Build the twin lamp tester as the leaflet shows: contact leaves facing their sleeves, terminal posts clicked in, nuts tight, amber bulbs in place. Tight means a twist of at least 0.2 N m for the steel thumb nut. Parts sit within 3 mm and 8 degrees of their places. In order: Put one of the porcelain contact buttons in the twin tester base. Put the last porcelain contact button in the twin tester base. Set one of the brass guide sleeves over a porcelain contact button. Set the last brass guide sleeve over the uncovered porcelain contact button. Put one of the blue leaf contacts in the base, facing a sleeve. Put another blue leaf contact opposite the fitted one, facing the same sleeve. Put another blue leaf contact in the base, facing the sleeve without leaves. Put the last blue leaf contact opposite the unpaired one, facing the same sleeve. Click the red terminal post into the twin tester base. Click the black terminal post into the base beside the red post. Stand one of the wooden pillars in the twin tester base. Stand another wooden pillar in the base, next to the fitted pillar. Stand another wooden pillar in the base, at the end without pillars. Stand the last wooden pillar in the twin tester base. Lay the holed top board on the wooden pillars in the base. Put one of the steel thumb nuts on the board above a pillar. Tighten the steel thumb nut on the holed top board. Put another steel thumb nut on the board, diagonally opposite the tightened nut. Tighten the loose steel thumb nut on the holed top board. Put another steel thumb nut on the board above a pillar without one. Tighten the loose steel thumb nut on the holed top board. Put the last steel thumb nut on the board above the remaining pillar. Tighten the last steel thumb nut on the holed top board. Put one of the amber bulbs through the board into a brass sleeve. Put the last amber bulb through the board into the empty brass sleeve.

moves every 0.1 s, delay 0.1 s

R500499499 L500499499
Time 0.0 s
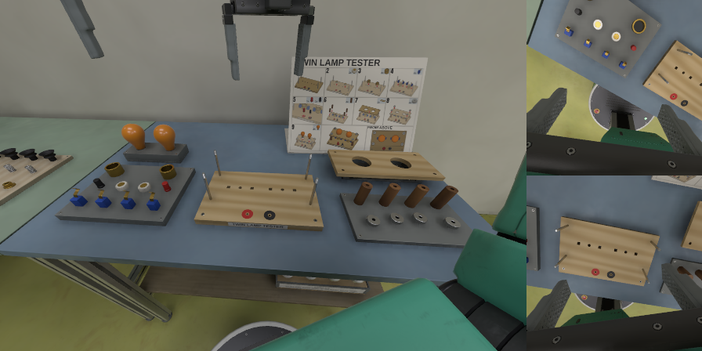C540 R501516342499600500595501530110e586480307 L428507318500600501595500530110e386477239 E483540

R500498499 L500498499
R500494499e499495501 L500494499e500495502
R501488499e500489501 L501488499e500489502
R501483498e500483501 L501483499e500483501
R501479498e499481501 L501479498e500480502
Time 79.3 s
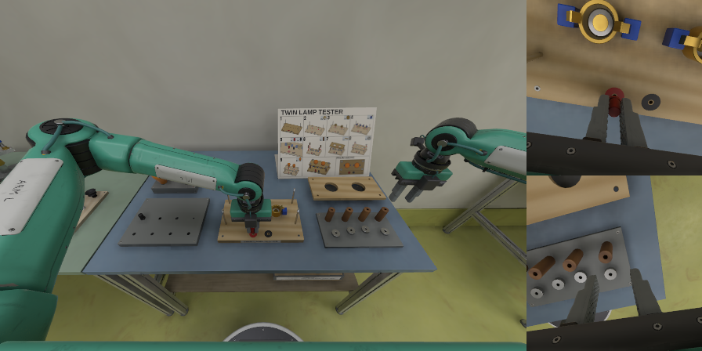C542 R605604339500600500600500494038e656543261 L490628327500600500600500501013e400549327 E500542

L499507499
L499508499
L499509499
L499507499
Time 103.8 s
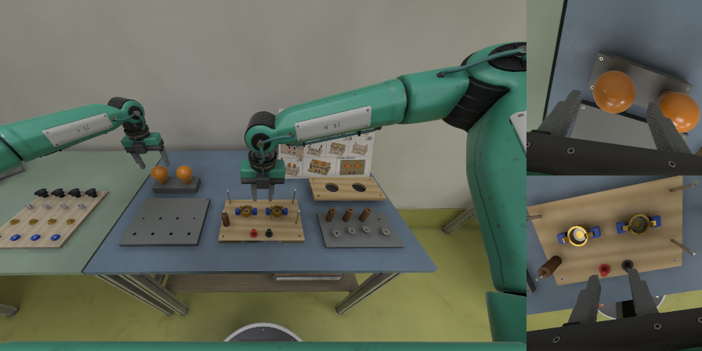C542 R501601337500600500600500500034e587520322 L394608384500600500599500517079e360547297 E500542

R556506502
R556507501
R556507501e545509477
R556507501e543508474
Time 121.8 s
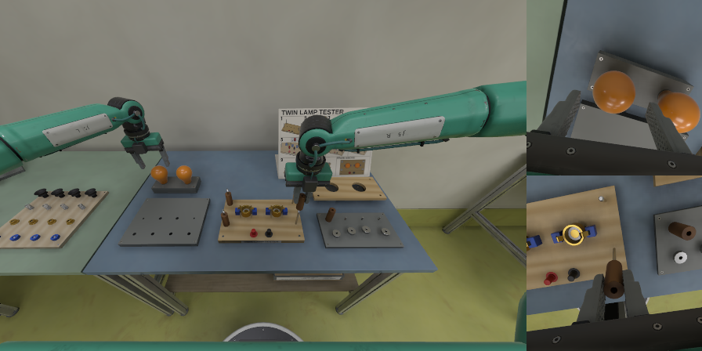C542 R527603336500600500600500500021e614523311 L394607384500600500599500517079e360547297 E500542

R501516499
R500523499
R500528499
R501529499
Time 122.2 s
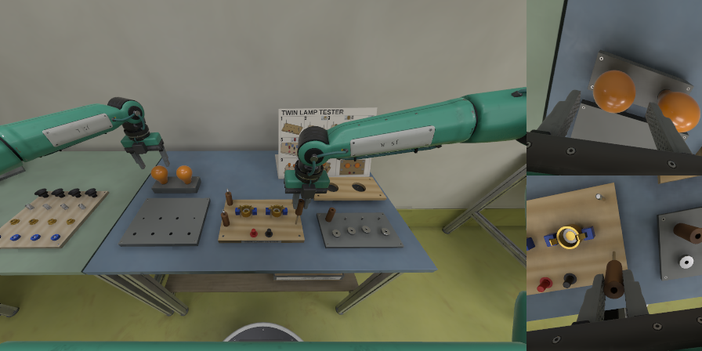C542 R527610336500600500600500500021e613525313 L394607384500600500599500517079e360547297 E500542

R501526499
R501523498e497510506
R500517499
R500512499
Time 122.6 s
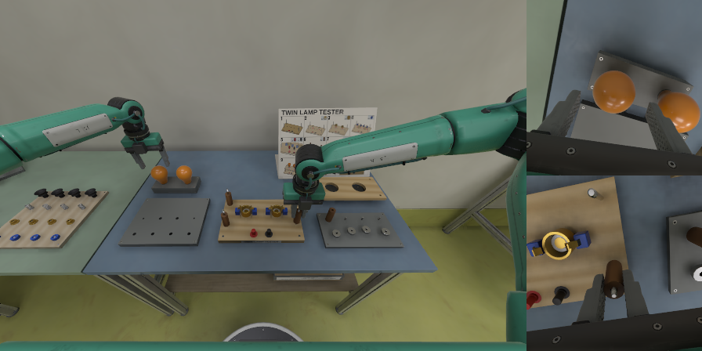C542 R527621336500600500600500500021e611530316 L394607384500600500599500517079e360547297 E500542

R501506499
hold
hold
R501501499500500500513
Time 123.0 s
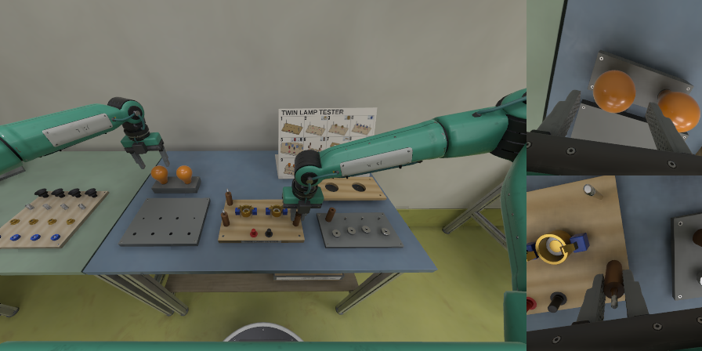C542 R527624336500600501600500500021e611531317 L394607384500600500599500517079e360547297 E500542

hold
hold
hold
R500494499
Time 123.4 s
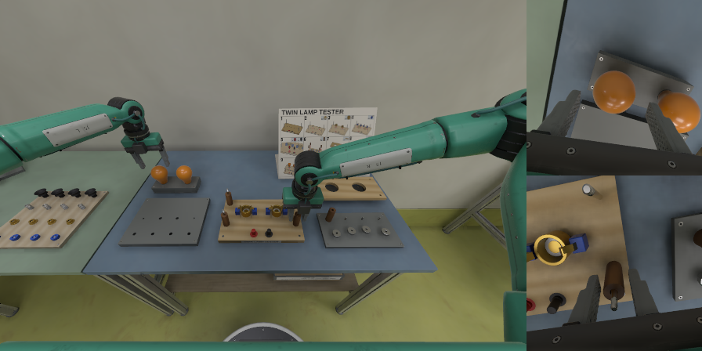C542 R527625336500600500600500500034e610532316 L394607384500600500599500517079e360547297 E500542

R500485499
R501476499
R502470499
R503465500e506483490
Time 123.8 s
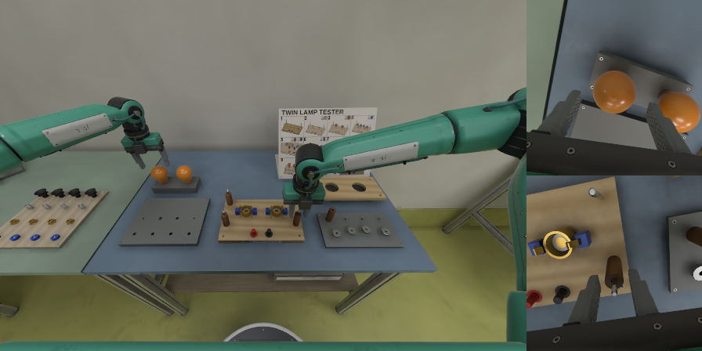C542 R527616336500600501600500500034e612528314 L394607384500600500599500517079e360547297 E500542

R507461500e508482487
R518466502e517487483
R534478505e529498478
R546493507500500500503e535506475
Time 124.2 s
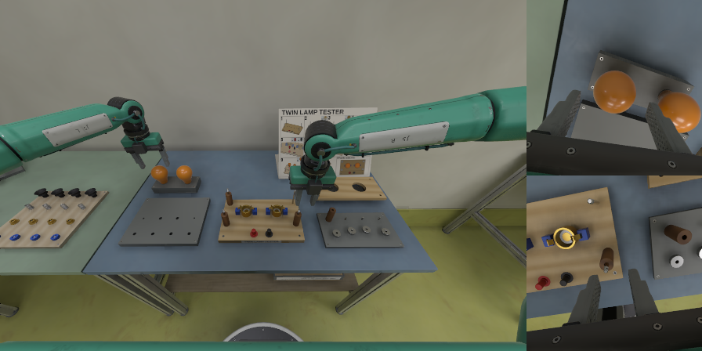C542 R535603337500600501600500500034e620523307 L394608384500600500599500517079e360547297 E500542

R550505508e535513475
R547514508e530517479
R541523506e524519484
R529527504
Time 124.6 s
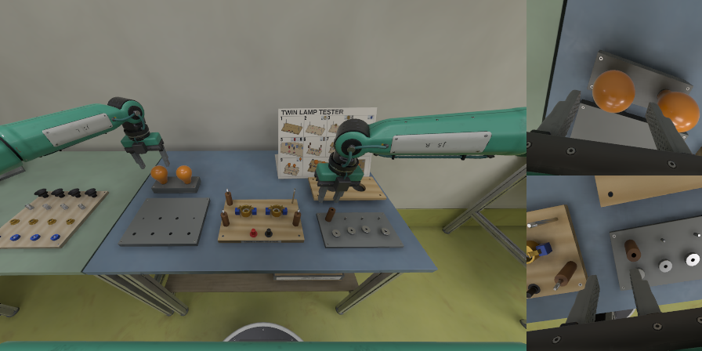C542 R553608340499600501600501501037e633529297 L394607384500600500599500517079e360547297 E500542

R515525502
R504516500
R501507499
hold
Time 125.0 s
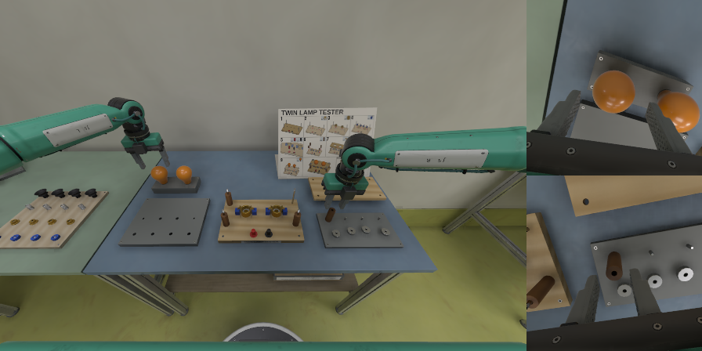C542 R557616341500600501600500501037e635533296 L394608384500600500599500517079e360547297 E500542

hold
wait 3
R499499499
hold
hold
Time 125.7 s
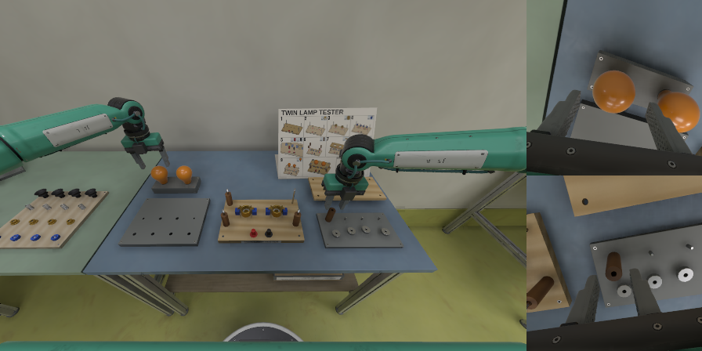C542 R557616341500600501600500501037e635533297 L394608384500600500599500517079e360547297 E500542

hold
R500510499499500500500
R500520499
R500523499
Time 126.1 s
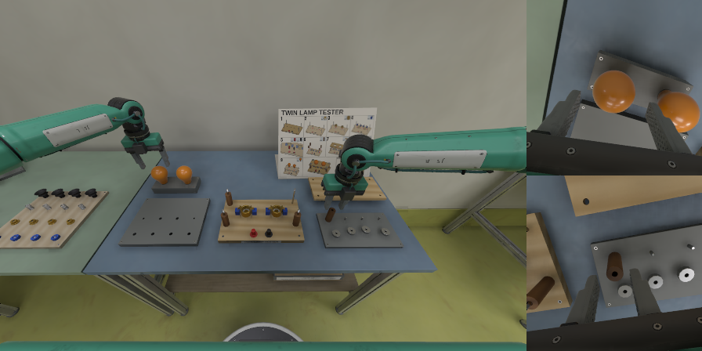C542 R557617341500600500600500501037e635534297 L394608384500600500599500517079e360547297 E500542

R500519499e495506507
R500511498
R500503499
hold
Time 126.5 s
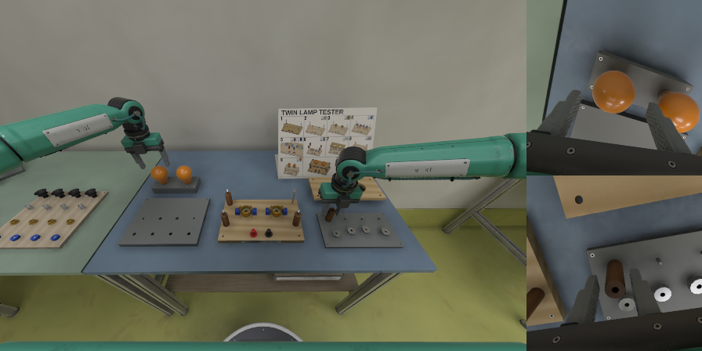C542 R557625341500600500600500500037e633536299 L394607384500600500599500517079e360547297 E500542

R501499499501500500476
hold
R500499499
hold
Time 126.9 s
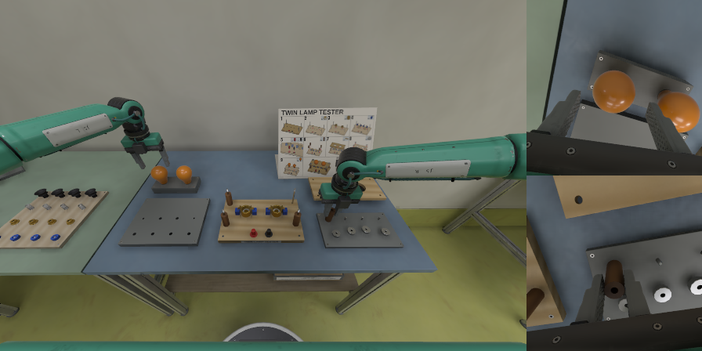C542 R557625341500600500600500500021e633536299 L394607384500600500599500517079e360547297 E500542

hold
hold
R500490499500500500490
R499479500
R491469505
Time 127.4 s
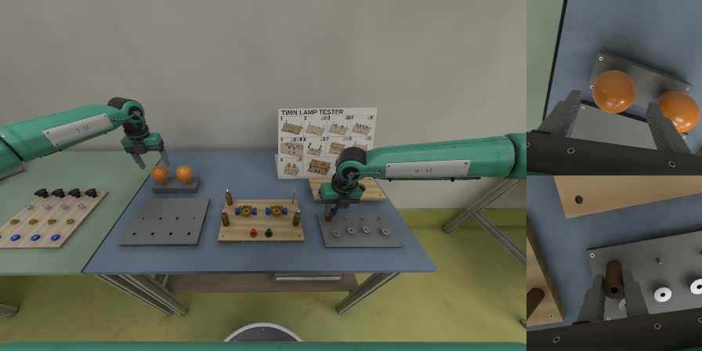C542 R557623341500600500600500500021e634535298 L394607384500600500599500517079e360547297 E500542

R481466510
R471465516
R466467519e469480521
R463467521
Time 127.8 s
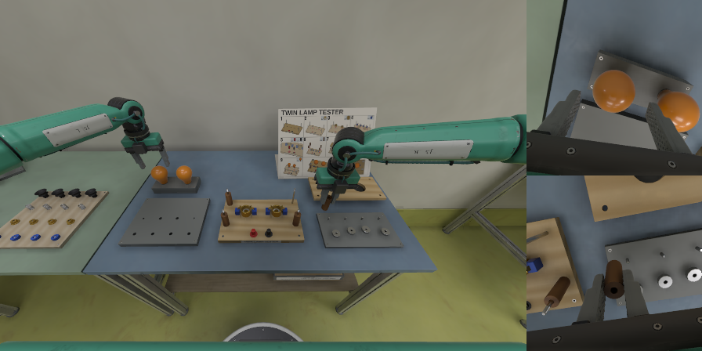C542 R548609346500600500600500500021e625528304 L394607384500600500599500517079e360547297 E500542

R463467521
R463469520
R466472519
R475485514
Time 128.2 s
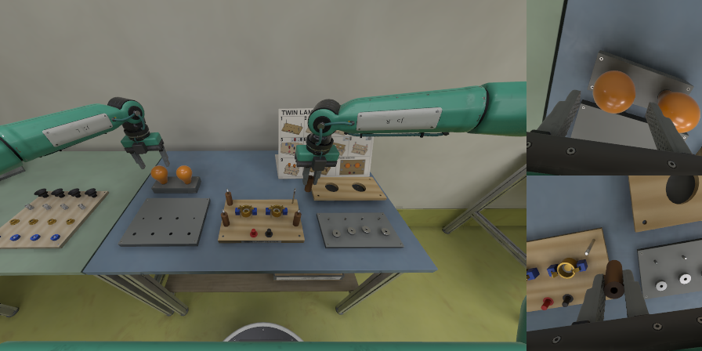C542 R535598354500600500600500500021e615523310 L394607384500600500599500517079e360547297 E500542

R486499507
R496505502
hold
hold
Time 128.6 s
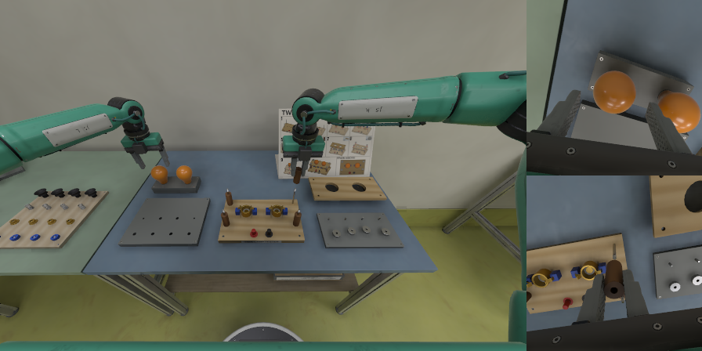C542 R527595358500600500600500501021e608522314 L394607383500600500599500517079e360547297 E500542

hold
hold
hold
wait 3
R502509499e498503502
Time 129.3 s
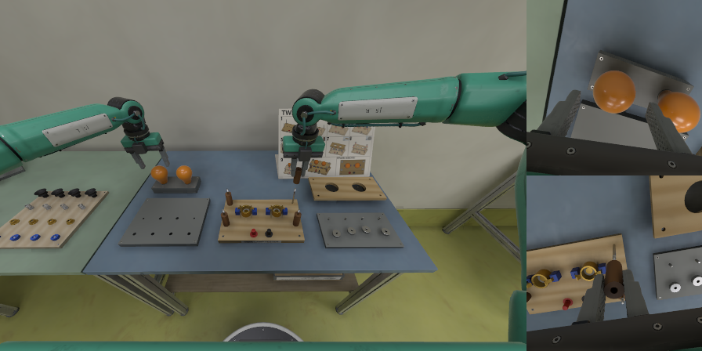C542 R527595358500600500600500501021e608522314 L394607384500600500599500517079e360547297 E500542

R501519499e498507504
R501520499e498509505
R501514499
R501510498
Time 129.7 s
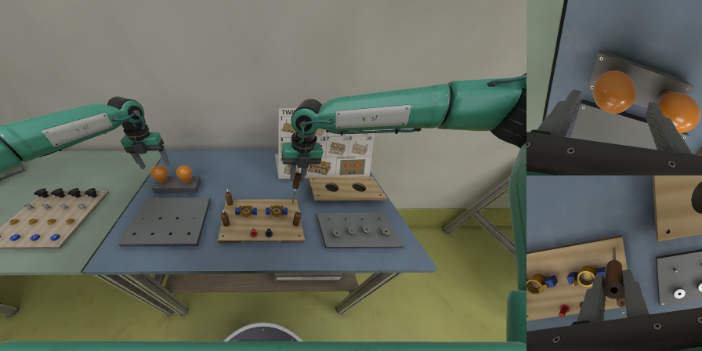C542 R527602358500600500600500501021e607524315 L394607384500600500599500517079e360547297 E500542

R501511498
R501517499
R501524499
R500529499
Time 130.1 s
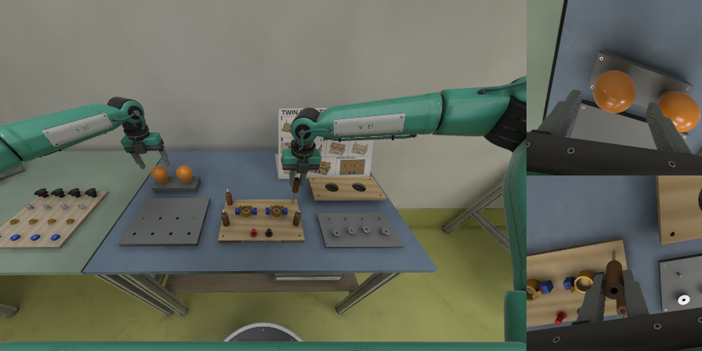C542 R527609358500600500600500500021e607528317 L394607384500600500599500517079e360547297 E500542

R500532499e495516508
R501526499e496511506
R501522498
R501517498
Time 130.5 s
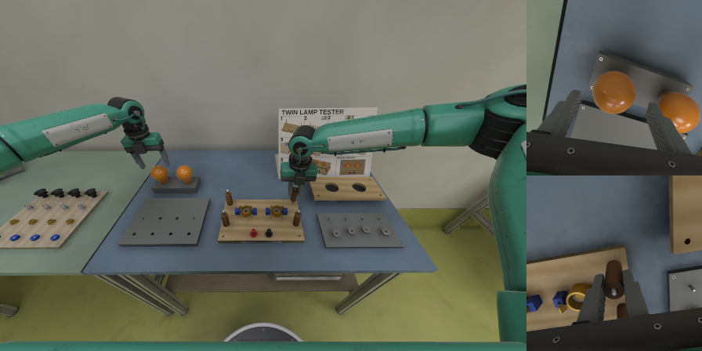C542 R527621358500600500600500501021e606533319 L394607383500600500599500517079e360547297 E500542

R501512499
R501506499
R500501499
hold
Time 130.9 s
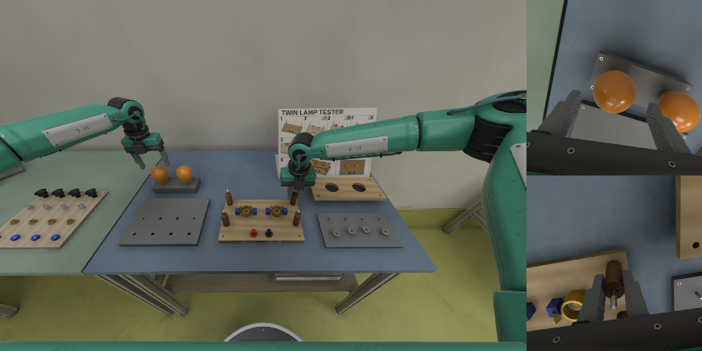C542 R527624358500600501600500501021e606535320 L394608384500600500599500517079e360547297 E500542

hold
R500501499500500501513
hold
hold
R501499499
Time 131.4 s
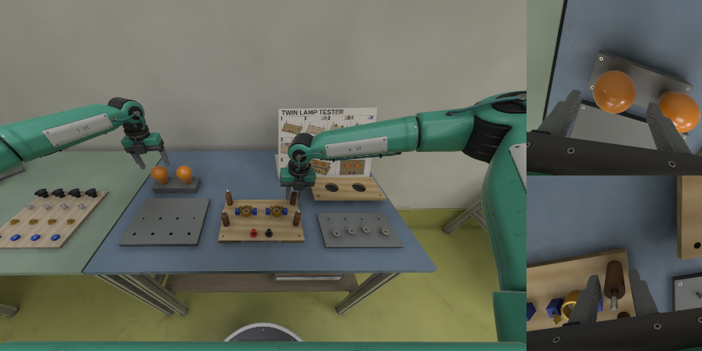C542 R527625358500600500600500501034e606535320 L394608384500600500599500517079e360547297 E500542

R501493499
R501484499
R501475499
R501469499
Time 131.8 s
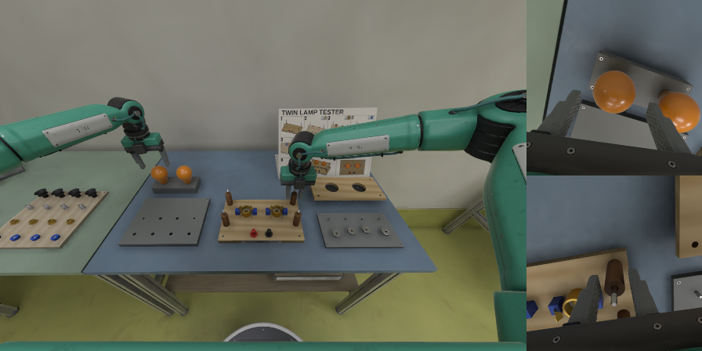C542 R527621358499600500600501501034e607533319 L394608383500600500599500517079e360547297 E500542

R503463500500500500506e502482493
R507458502
R518462505500500500512
R533474509
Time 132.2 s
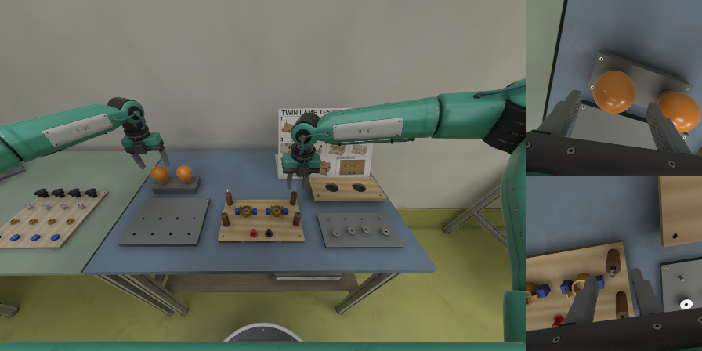C542 R528607359499600501600501501040e608527316 L394608383500600500599500517079e360547297 E500542

R545489512500500500506
R550504514e526508485
R551512514500501499507e523511487
R550514514e522512487
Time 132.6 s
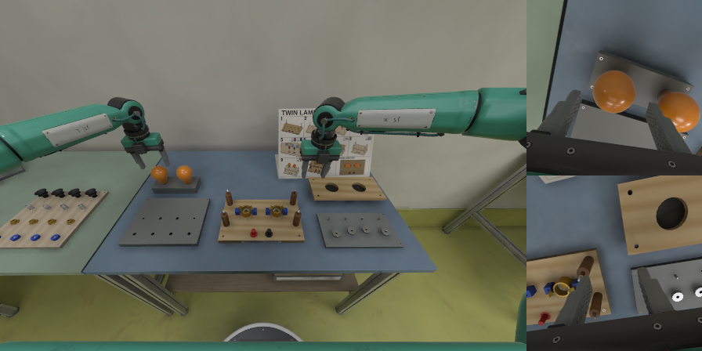C542 R547602364499600500600501500062e621528308 L394607384500600500599500517079e360547297 E500542

R550514514500500500506e521515488
R550515514e519516489
R550515514500500500505e516514490
R548515513e514513491
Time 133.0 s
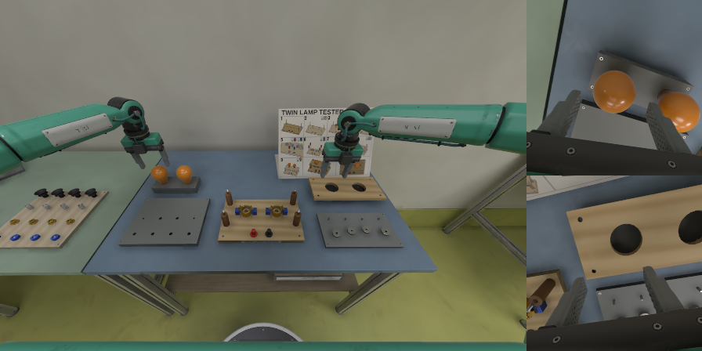C542 R565608370499600500600501500068e628532303 L394607384500600500599500517079e360547297 E500542

R539515510500500500503e510512494
R526515506
R513511503
R504505501
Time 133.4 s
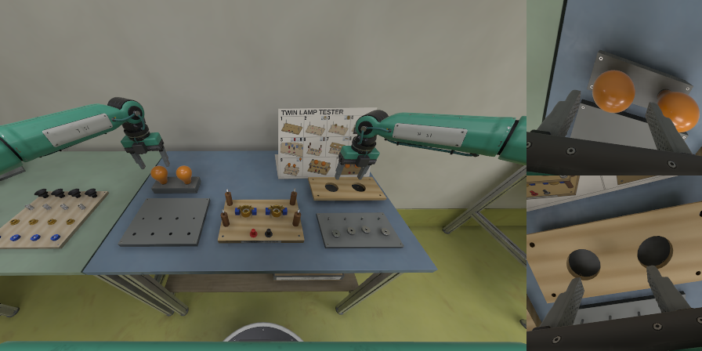C542 R582615375499600500600501500076e633538299 L394607384500600500599500517079e359547297 E500542

hold
hold
R500499499
hold
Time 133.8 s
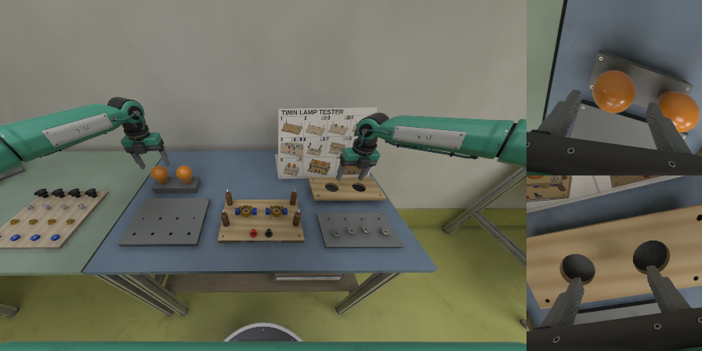C542 R582616375499600500600501500076e634538300 L394607384500600500599500517079e360547297 E500542

hold
R499499499
hold
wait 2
R500508499
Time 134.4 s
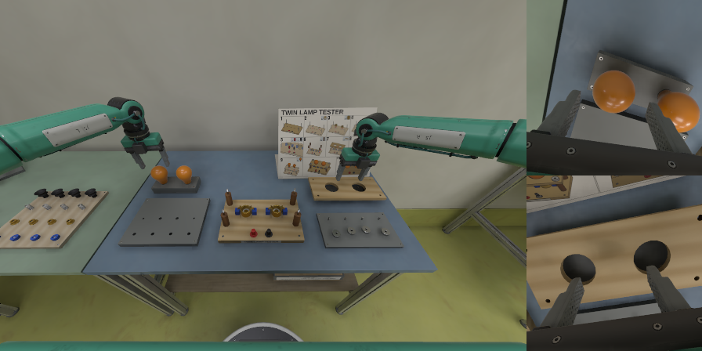C542 R582616375499600500600501500076e633538300 L394607384500600500599500517079e360547297 E500542

R500517499
R500526499
R500529499
R500524498
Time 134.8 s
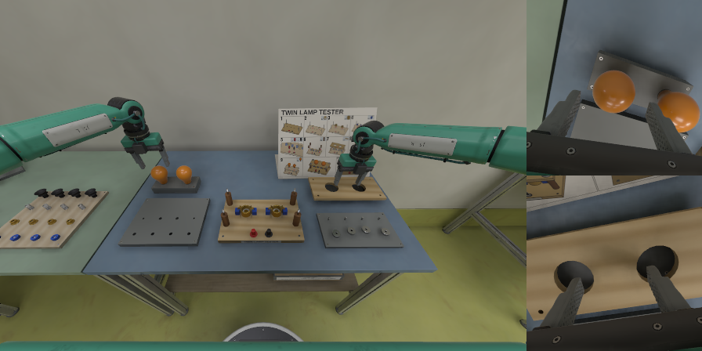C542 R582626375499600500600501500076e633542302 L394607384500600500599500517079e360547297 E500542

R500516498
R500508499
hold
R500499499
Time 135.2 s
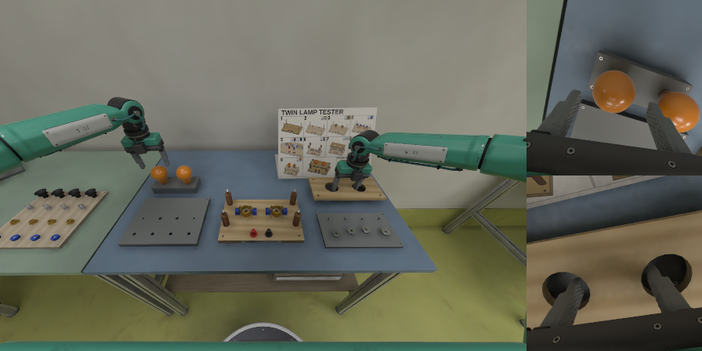C542 R582630375499600500600501500076e633544302 L394607384500600500599500517079e360547297 E500542

R500499499500500499460
R500499499500500499460
R500499499500500500460
R500499499500500500490
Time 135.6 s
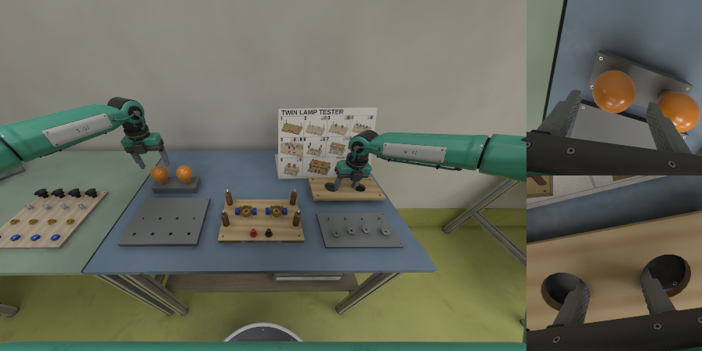C542 R582630375500600500600500500057e632544303 L394607384500600500599500517079e360547297 E500542

R500499499500500500490
R500499499500500500490
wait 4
R500487499e499492499
R498474498
R491460496
R481454493
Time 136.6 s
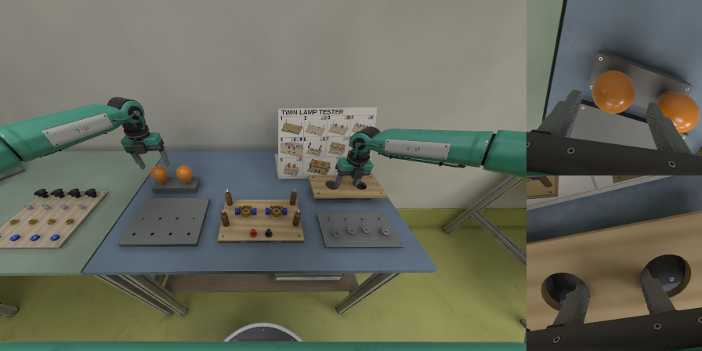C542 R581624375500600500600500500057e632540301 L394607383500600500599500517079e359547297 E500542

R467459489 L500499499
R455471485e484482510
R448483482e479485515
R446489481e476488517
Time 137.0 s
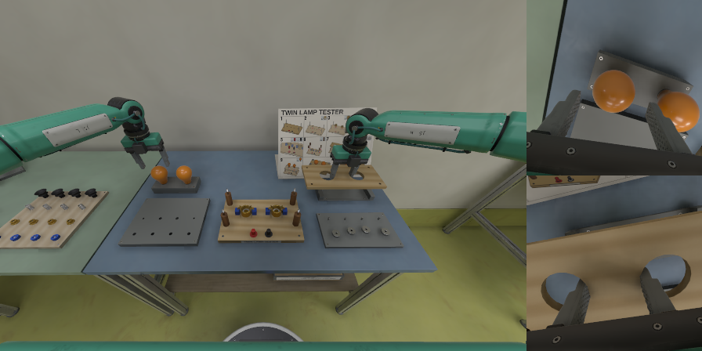C542 R569610371500600500600500500057e629534303 L394607384500600500599500517079e359547297 E500542

R445493480e474491519
R445493481e471491520
R446493481e470491519
R446494481e467492519
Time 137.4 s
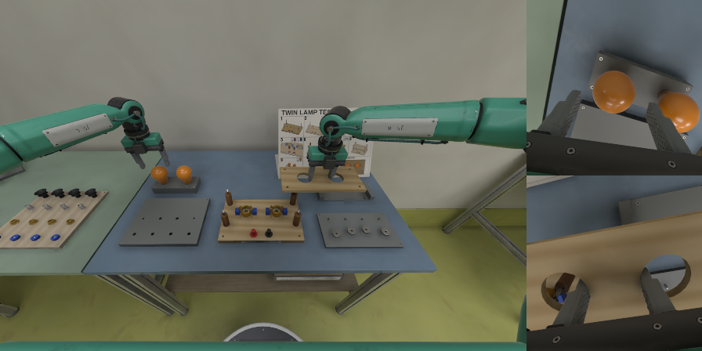C542 R546607363501600500600499500057e619529310 L394608384500600500599500517079e360547297 E500542

R446494481e464493519
R445493481e461493519
R446493481e459492517
R446494481
